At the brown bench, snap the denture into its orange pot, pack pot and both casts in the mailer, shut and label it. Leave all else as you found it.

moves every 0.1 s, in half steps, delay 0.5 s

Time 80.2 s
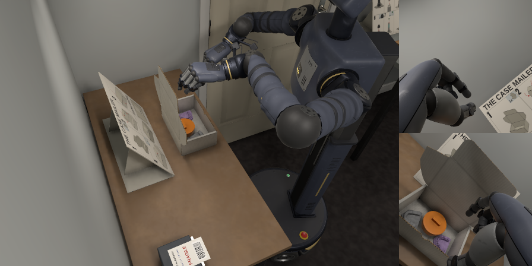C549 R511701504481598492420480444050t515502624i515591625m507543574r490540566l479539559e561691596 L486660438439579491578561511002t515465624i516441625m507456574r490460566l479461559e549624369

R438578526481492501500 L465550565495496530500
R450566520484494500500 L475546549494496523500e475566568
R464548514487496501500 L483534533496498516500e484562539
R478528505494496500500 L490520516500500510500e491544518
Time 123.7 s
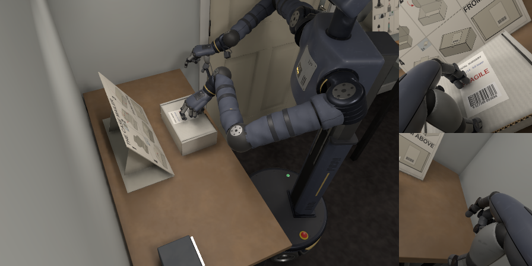C549 R493731557466594498406466496047t515504624i515589625m506543574r490540566l478539560e589673612 L491739488493600504591504542060t515490624i523416626m506415626r490460566l479460559e532694417

L502504500497498503500m500495501
L498498501501500496500t500501500m500498500
L487496517499502489500m500501500
L483498533493500486500
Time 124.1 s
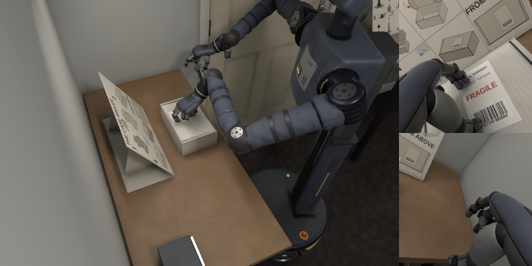C549 R493730557466594498406466496047t515504624i515589625m506543574r490540566l478539560e589673612 L484739485495600506590502543058t515490624i523416626m506419624r490460566l479460559e531693414

L491506527494500490500
L497516512496500499500
L502516500496500507500
L502514499495502511500i502500500
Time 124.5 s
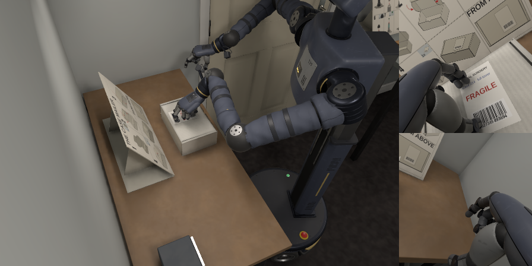C549 R493731557466594498406466496047t515504624i515589625m506543574r490540566l478539560e589673612 L484739485495600504590503543060t515490624i523416626m506415625r490460566l479460559e531692415

L500504500497502503500
L500496502499500496500
L489496518497500489500e489474526
L483498533493500486500e489462553
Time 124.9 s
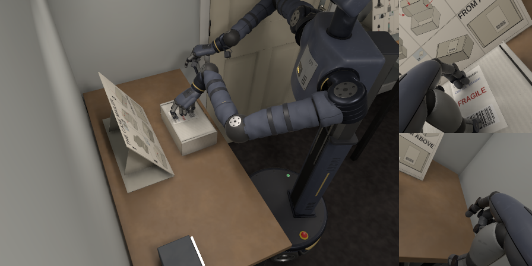C549 R493730557466594498406466496047t515504624i515589625m506543574r490540566l478539560e589673612 L482739489498600499590502543060t515491624i522416626m506416625r490460566l479460559e530690423

L487506526e496476542
L498516510498500500500
L502516500496500507500i500499500
L502514499496502509500
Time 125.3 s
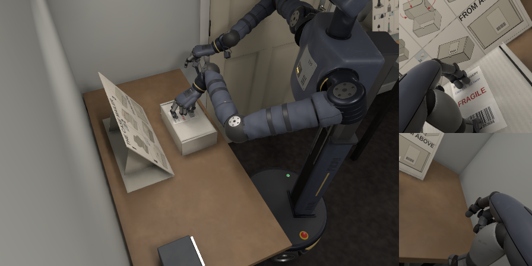C549 R493731557466594498406466496047t515504624i515589625m506543574r490540566l478539560e589673612 L482739490498600498590503542060t515491624i524416626m506416625r490460566l479460559e530690424

L500504498
L504496499501500496500
L528496511502498492500
L550500521504500491500
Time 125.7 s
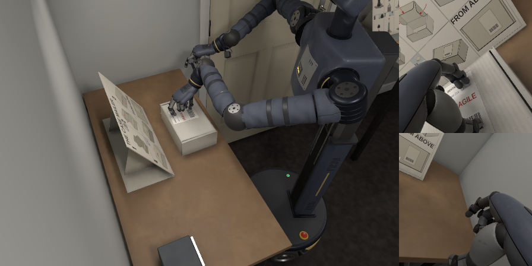C549 R493730557466594498406466496047t515504624i515589625m506543574r490540566l478539560e589673612 L480739494500600494590502543060t515491624i523416625m506416625r490460566l479460559e529685431

L539510518
L513516505500500500500
L502516500498500501500i500503500
L500514500498500501500
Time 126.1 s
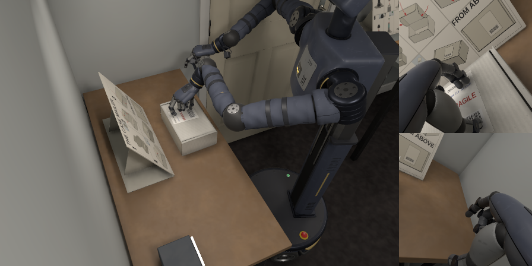C549 R492731557466594498406466496047t515504624i515589625m506543574r490540566l478539560e589673612 L481738495500600493590503542061t515491624i523415625m506416625r490460566l479460559e529685431

L500504500498500501500i501505500
L502494499498500501500i501505501
Li501505501
Li500501500
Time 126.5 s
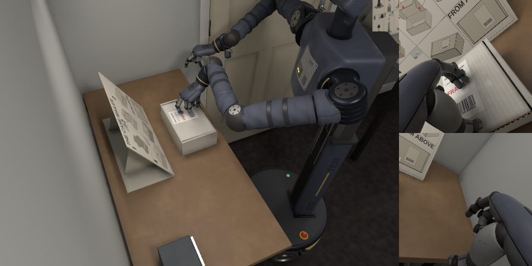C549 R493730557466594498406466496047t515504624i515589625m506543574r490540566l478539560e589673612 L487739498501600495591502542062t515491624i523412625m506416625r490460566l479460559e530687433

Li500498500
L498498500
L498494500
L502476499e493482496
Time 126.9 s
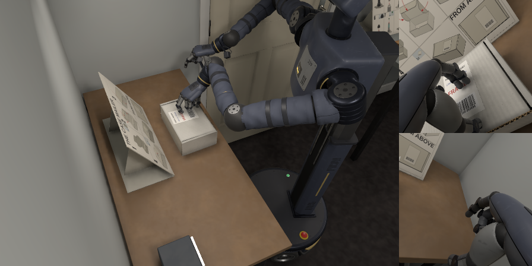C549 R493731557466594498406466496047t515504624i515589625m506543574r490540566l478539560e589673612 L487739498498600493590505542059t515491624i524417626m506416625r490460566l479460559e530687433

L508454494e486470488
L521442481e482458473
L537438466e480448458
L549436453e478430447
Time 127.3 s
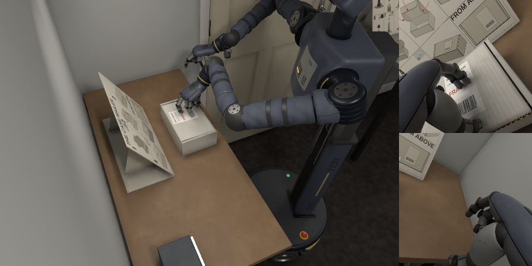C549 R493731557466594498406466496047t515504624i515589625m506543574r490540566l478539560e589673612 L487738498499600493590504543060t515491624i524416626m506416625r490460566l479460559e530687433

L557436446e481416446
L559438447e486408447
L556442450e493406455
L545454460e500420469
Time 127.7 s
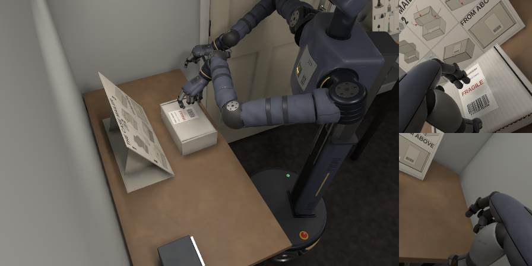C549 R493731557466594498406466496047t515504624i515589625m506543574r490540566l478539560e589673612 L490728495498600493590505542060t515491624i524416626m506416625r490460566l479460559e527681430

L532468471e503440480
L516484485
hold
L500500500
